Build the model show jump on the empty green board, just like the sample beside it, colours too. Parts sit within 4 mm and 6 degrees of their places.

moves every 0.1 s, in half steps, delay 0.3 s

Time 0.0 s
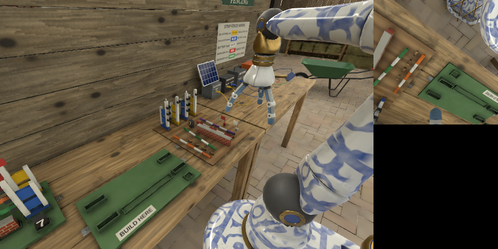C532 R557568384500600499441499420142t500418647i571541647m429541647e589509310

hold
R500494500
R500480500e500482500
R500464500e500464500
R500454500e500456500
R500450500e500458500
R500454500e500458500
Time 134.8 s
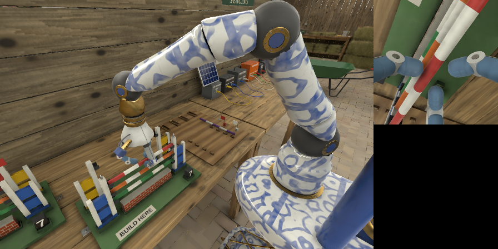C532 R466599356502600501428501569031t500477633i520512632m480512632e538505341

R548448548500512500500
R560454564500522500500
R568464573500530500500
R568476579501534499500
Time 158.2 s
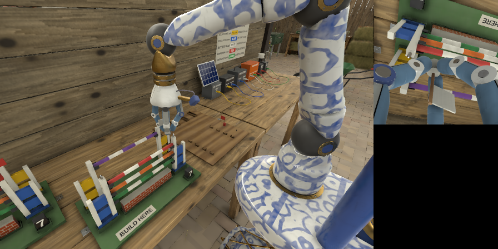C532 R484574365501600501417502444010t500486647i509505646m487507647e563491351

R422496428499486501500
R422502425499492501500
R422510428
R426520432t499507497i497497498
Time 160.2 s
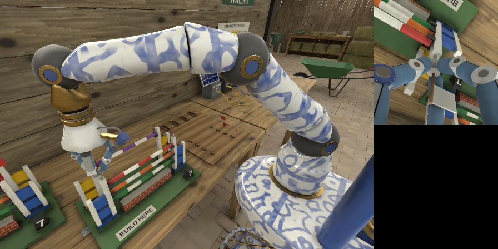C532 R445581330498600505434503425010t500486647i509505646m487507647e527517338

R499502501
R499506501
R500508500
R500508500
R500506500t499507497i497498499
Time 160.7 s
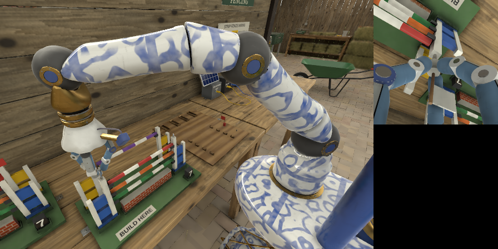C532 R444581330497600506434503425010t500486647i509505646m487507647e527517338

R500508500
R500508500
R501506501
R501506501
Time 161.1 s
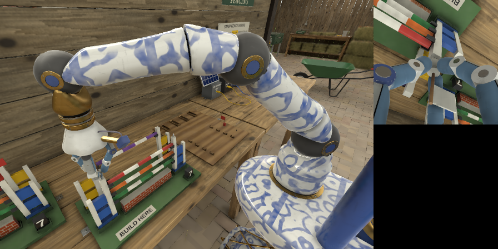C532 R444583330497600506434503425010t500486647i509505646m487507647e527517338

R500508500e504500493
R500508500
R500506500
R500504500
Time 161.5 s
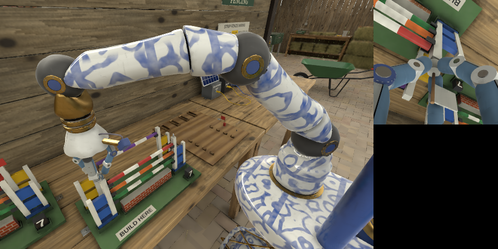C532 R444585330497600506434503425010t500486647i509505647m487507647e527517338

hold
hold
Rt500504498i498499499m504497498
Rt500501500i499500500m501500500
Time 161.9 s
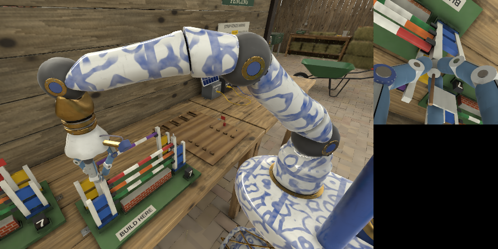C532 R445585330497600506434503425010t500487647i509505647m487507647e527517337

Rt500499500i501501500m499500500
Rt500498500i502501500m499501500
Rt500497500i503501500m498501500
Rt500497500i503502500m497501500
Rt500492500i509505500m493504500
Rt500488500i513508500m489506500
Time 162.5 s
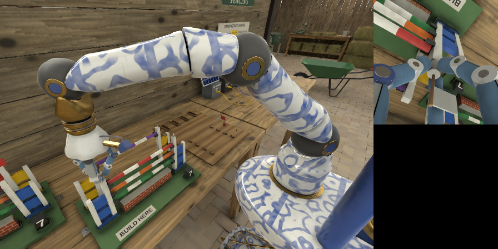C532 R444586330497600506434503425012t500485647i510506647m486508647e527517337

Rt500484500i516509500m486509500
Rt500487500i513508500
Rm494504500
hold
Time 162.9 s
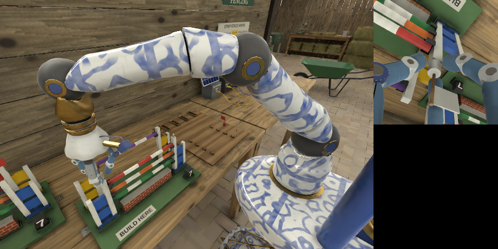C532 R444586330497600506434503425028t500477647i518510647m480511647e527517337

hold
hold
R500490500
R500472500
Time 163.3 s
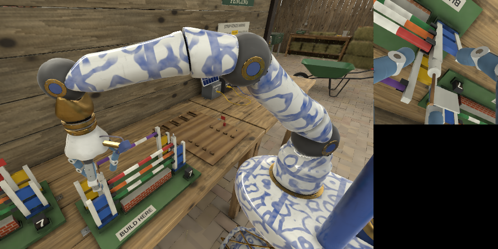C532 R444586330497600506434503425054t500465647i530517647m470518647e527517337

R501456501
R501448501
R504450504
R511460512
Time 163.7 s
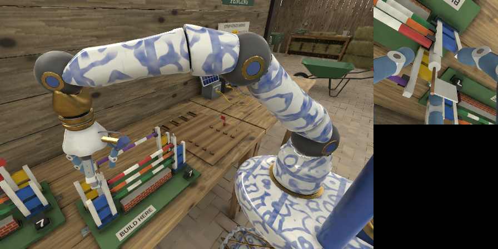C532 R444582330497600506434503425055t500464647i531518647m470518647e527517337

R527472529
R548486551
R564494569500504500500
R572498575500510500500
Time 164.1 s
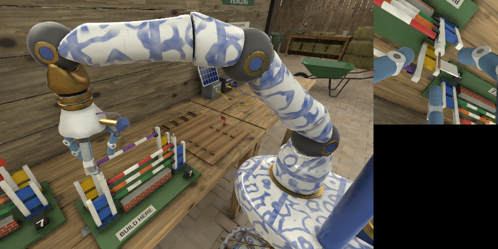C532 R446572332497600506434502425055t500464647i531518647m470518647e528515338

R572504578500518500500
R574508579500524500500
R574510579497530500500
R574512579497534500500
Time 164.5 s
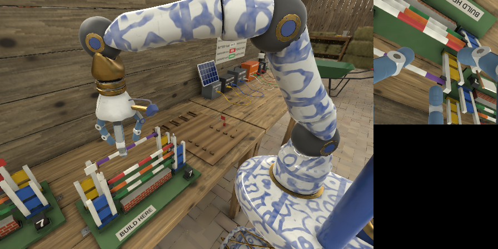C532 R460571347496600506430502429055t500464647i531518647m470518647e542502344

R571516579499534499500
R571518579499534499500
R571520579500532500500
R571520582500532500500
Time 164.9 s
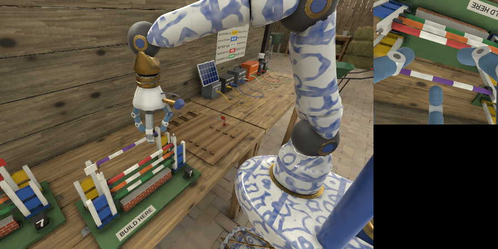C532 R477574364496600505415499447055t500464647i531518647m470518647e556494349

R568520579499534499500
R566522580497534500500
R566524583497534500500
R566526583499532499500
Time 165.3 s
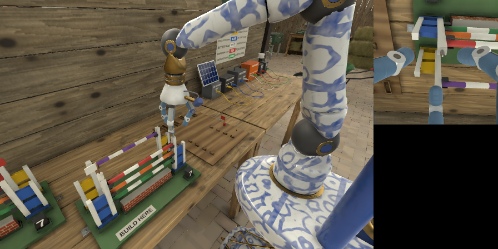C532 R493579381497600504405498469055t500464647i531518647m470518647e567490353

R565526582499532499500
R565526582500534500500
R563528583500534500500
R562528584499532499500e481506515
